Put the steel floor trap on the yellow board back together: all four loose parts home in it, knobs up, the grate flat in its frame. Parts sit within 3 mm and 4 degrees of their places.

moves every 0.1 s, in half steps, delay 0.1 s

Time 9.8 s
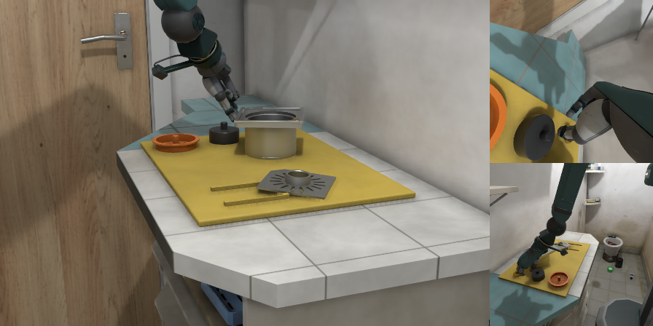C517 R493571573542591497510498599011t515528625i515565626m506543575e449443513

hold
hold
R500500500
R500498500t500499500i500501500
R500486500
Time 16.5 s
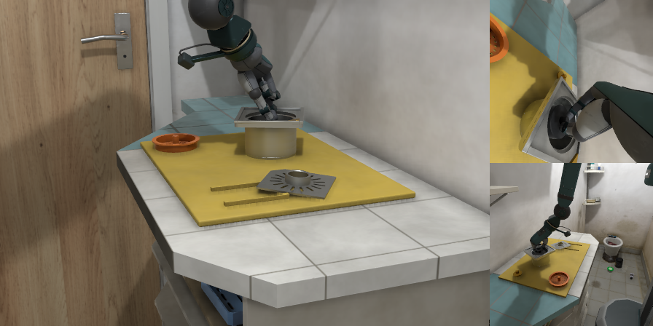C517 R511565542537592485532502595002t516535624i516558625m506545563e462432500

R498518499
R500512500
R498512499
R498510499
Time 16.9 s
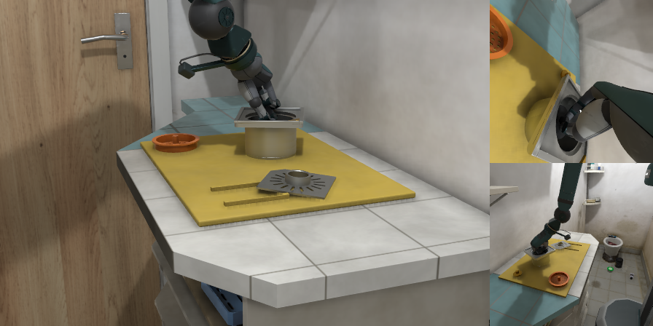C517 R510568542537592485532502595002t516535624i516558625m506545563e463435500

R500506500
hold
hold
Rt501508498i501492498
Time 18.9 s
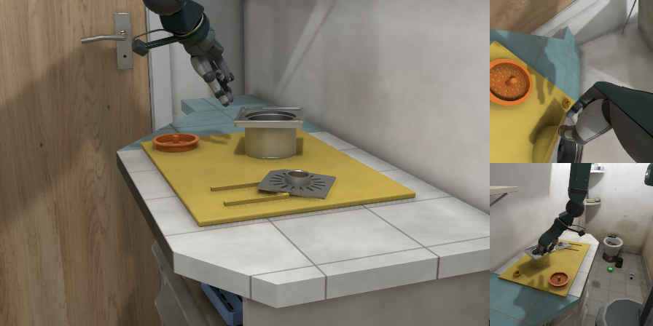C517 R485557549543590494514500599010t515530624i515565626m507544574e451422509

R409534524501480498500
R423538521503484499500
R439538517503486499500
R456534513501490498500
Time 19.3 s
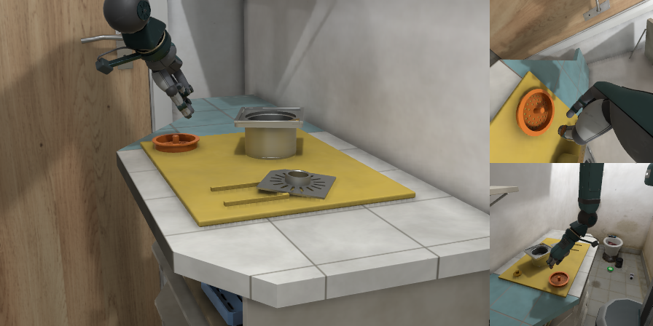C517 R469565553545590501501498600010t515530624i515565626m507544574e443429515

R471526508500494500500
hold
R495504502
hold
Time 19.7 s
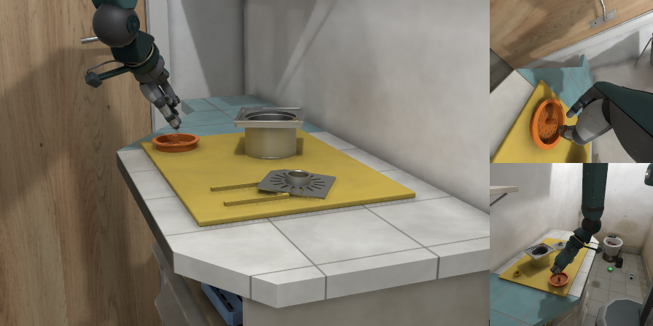C517 R465568554544590502498498600010t515530624i515565626m507544574e441432517

hold
R498512499i500499500
R500524500
R500528500
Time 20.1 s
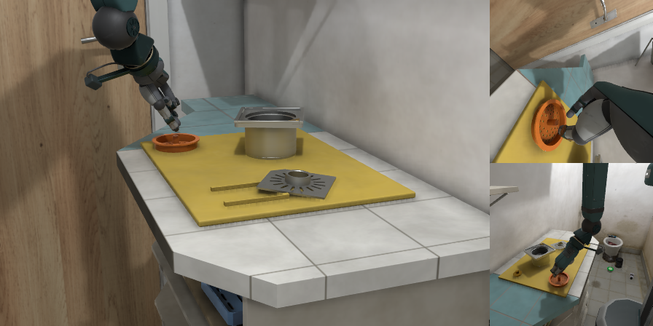C517 R465571554544590502498498600009t515530624i515564626m507544574e441435517

R500526500
R498520499
R498514499
R500508500
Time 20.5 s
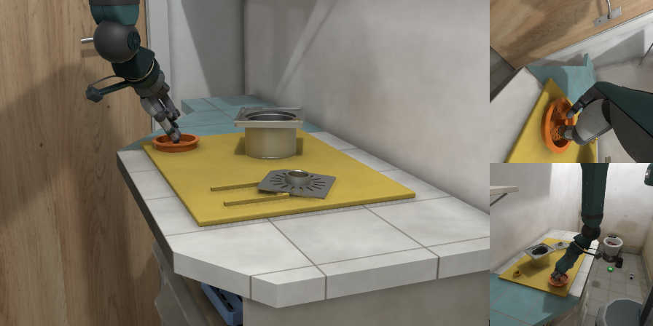C517 R465575554544590502498498600009t515530624i515564626m507544574e442439517

hold
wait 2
Rt500504500i501494500
hold
Rt500504500i501494500
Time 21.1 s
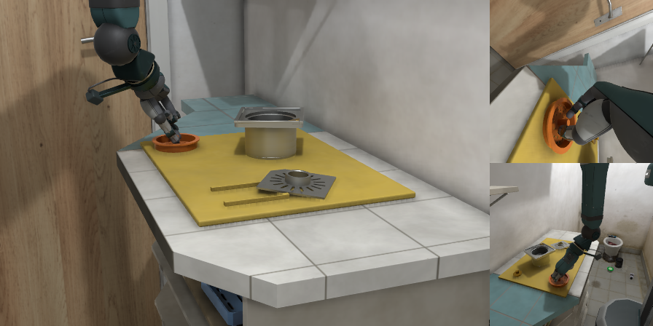C517 R465576554544590502498498600006t515531624i516561626m507544574e442440517

Rt500504500i501494500
Ri500497500
Rt500503499i501495498
Rt500507497i501491496m500500497
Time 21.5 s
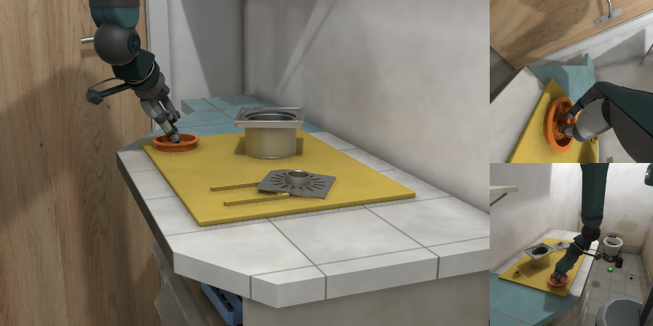C517 R465576554544590502498498600002t515533625i516557626m507544574e442440517

Rt501511496i502488495
Rm500500497
Rm500500497
Rt501511497m500500497
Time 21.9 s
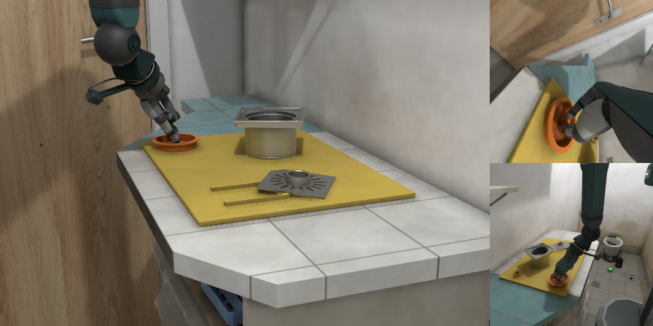C517 R465576554544590502498498600001t515534624i516556625m507544570e442440517

Rm500500497
hold
R500488500m500500497
R503470499
R515448495500502500500
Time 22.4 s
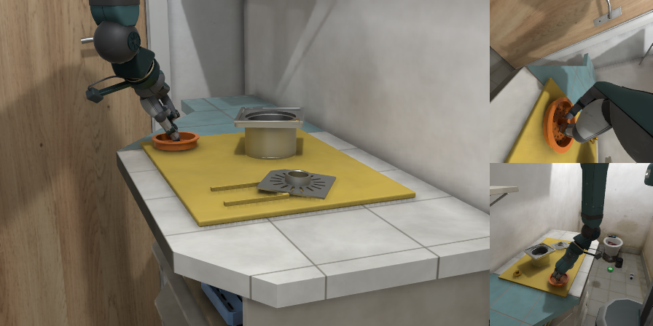C517 R465573554544590502498498600001t515534624i516556625m507544566e442437517

R534432490500508500500m500500497
R555426485500512500500
R572430481500516500500
R584440478500518500500
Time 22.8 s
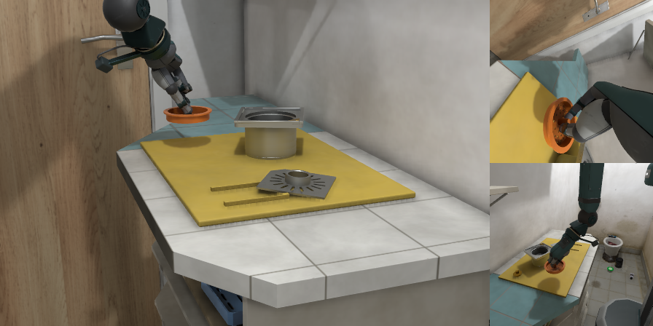C517 R475558552544590499506498600001t515534624i516556625m507544563e446423512

R592450474500518500500
R597462472500520500500
R602476472500520500500
R595494473500518500500
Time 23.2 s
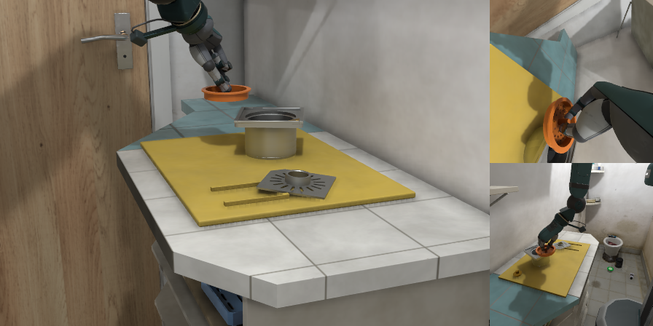C517 R495550546544590493521498598001t515534624i516556625m507544563e454417504

R581510476500514500500
R563522482500510500500
R542526487500506500500
R523518490501504498500
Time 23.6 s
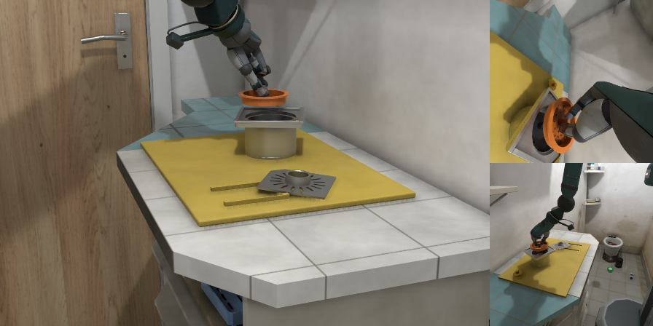C517 R509554543542590489529498596001t515534624i516556625m507544563e460422500

R510508496
R503502499500500500500
hold
hold
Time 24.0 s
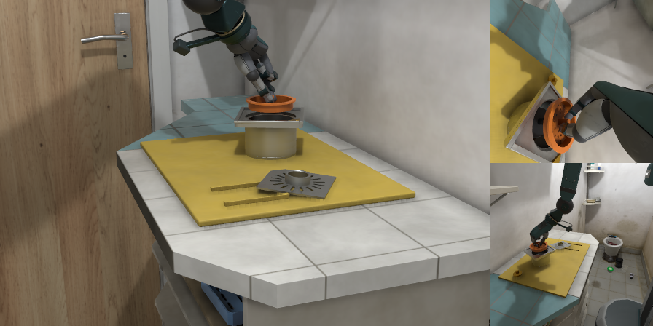C517 R510555542543590489530498596001t515534624i516556625m507544563e461423500

R498508499501500498500
R499516497
R499520497
R500520500501500498500
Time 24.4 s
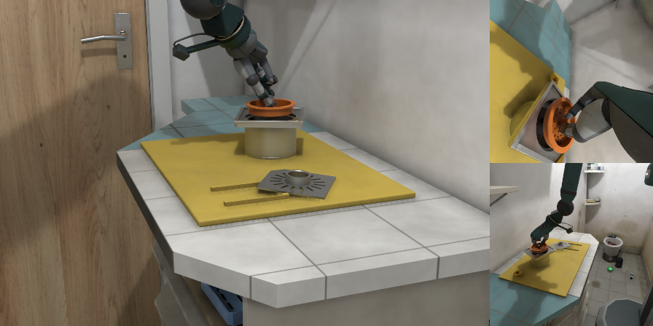C517 R510558542543589489529498596001t515534624i516556625m507544563e461426500

R498518499t502512497i501490497m500501499
R498516499
R500512500
R500512500
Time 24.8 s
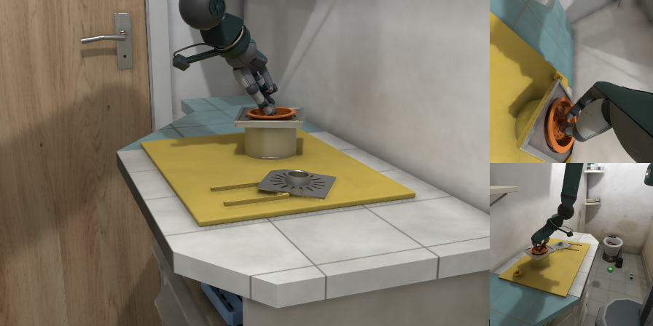C517 R510561542544589489529497596001t516535624i516557626m507545562e462430500

R500510500
R500508500
R500506500
R500506500
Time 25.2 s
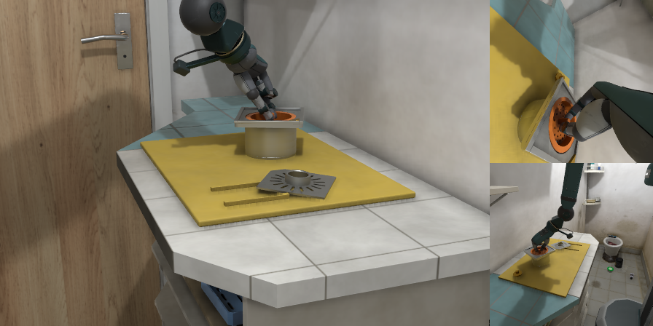C517 R510563542544589489529497596001t516535624i516557626m507545562e462431501

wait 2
R500500500t501508498i502491497
Rt500503499i500497499
Rt500499500i500501500
Rt500497500i499503500
Rt500495500i499505500
Rt500494500i499507499m500499505
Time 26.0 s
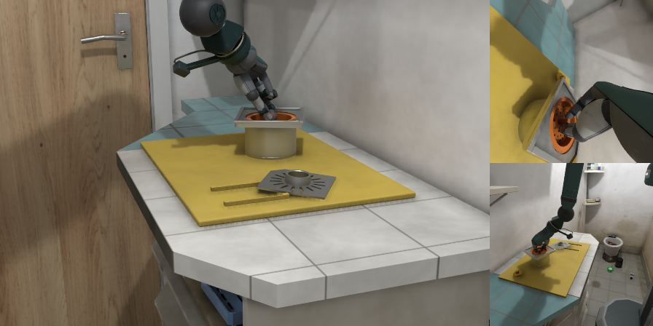C517 R510563542544589489529497596005t516532624i516559626m507545562e462432501

Rt500498500i500505499m500499504
Rm499499507
R500492500t500493500i500509500m499500504
R499474497t500484500i500516500
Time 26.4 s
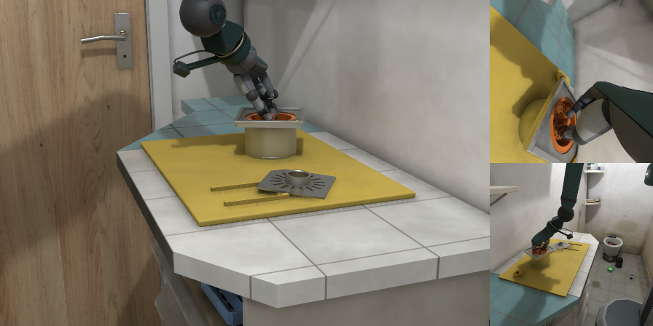C517 R510563542544589489529497596010t516529624i516565625m506543568e462431501

R503462482500502500500m500500502
R509462452498508499500m500500502
R513474423498512499500m500500504
R517488408498514499500
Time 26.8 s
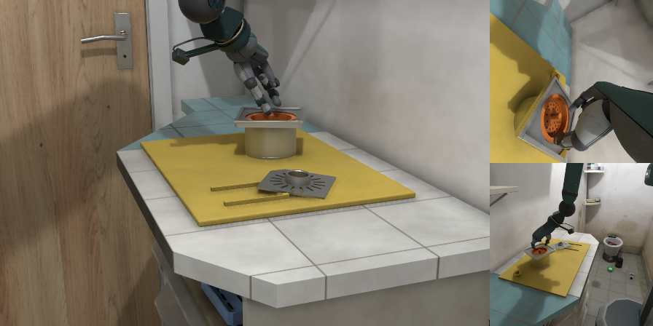C517 R511556535544589488533497595033t515514624i515580625m506544571e464423496

R520502400498516499500
R521512399496516499500
R520520400496516499500
R521528405496516499500
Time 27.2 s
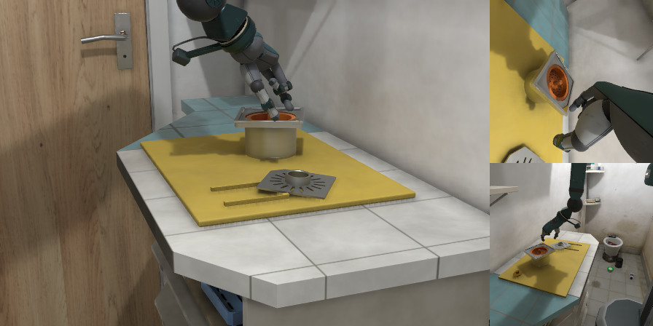C517 R515557515543588481543498590034t516513624i515580625m506544574e470423487

R519536410497516501500
R515540424497514501500
R512536442498510499500
R509530461498508499500
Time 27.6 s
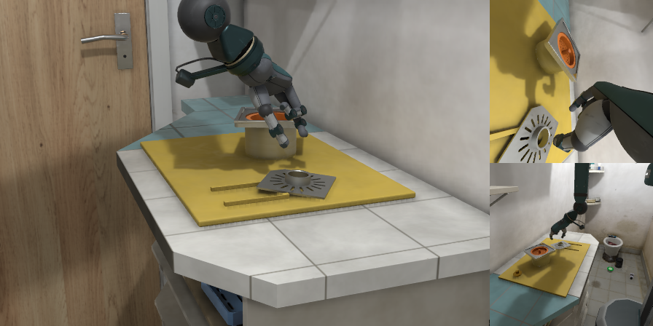C517 R518565498540588475553500585034t516513624i515580625m506544574e476430480

R504524474
R503512488
hold
hold
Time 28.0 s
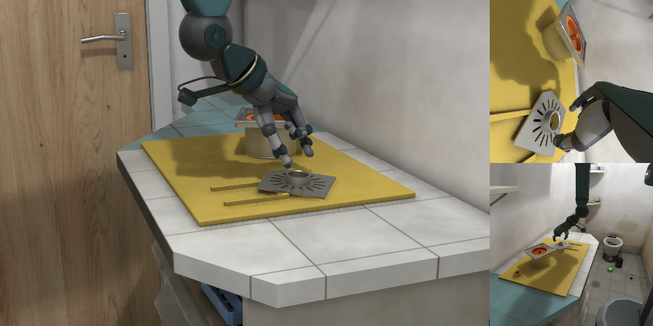C517 R519569493540588474555500584034t516513624i515580625m506544574e477433478

R501498498507508503500
R503496497515518506500
R503496497522526511500
R503496497527534513500
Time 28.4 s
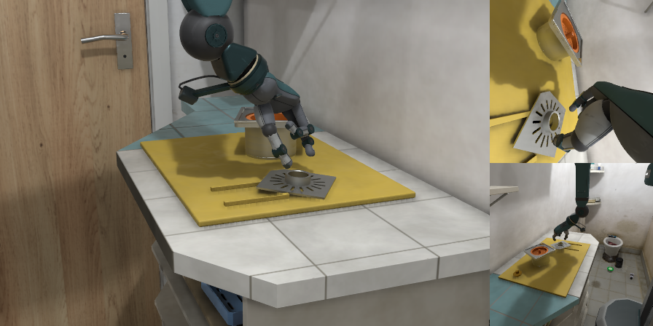C517 R519568493535591477562496578034t516513624i515580625m506544574e478432477

R504496495531538514500
R504496495532540517500
R504496495532542517500
R504496495533542515500
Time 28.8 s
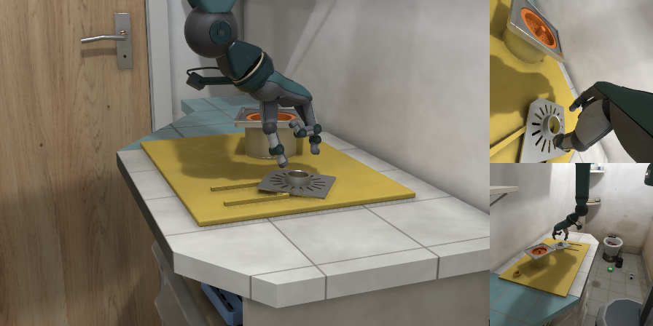C517 R519568493519598491582490556034t516513624i515580625m506544574e479431474

R502498494533542513500
R502498494533542513500
R503502493533540515500
R503504493533540515500
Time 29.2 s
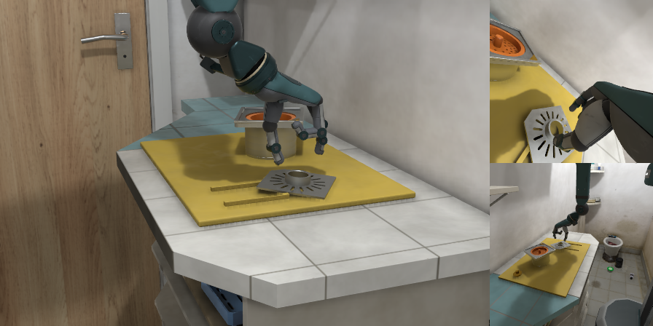C517 R519567493508599512596489525034t516513624i515580625m506544574e480431472

R500504494533542515500
R500504494532540513500
R500504494530536512500
R500504496526532510500
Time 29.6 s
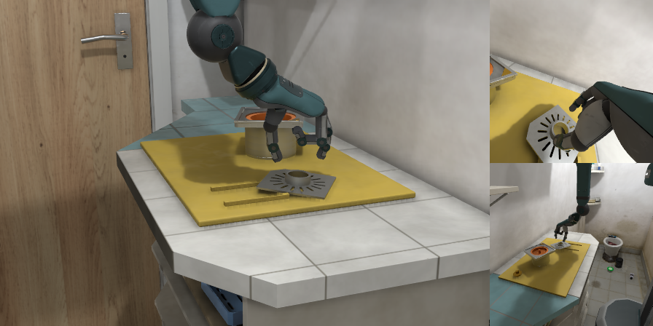C517 R519568492505594533600498493034t516513624i515580625m506544574e480433471

R500504496520526508500
R501502496515520506500
R501502498509510504500
hold
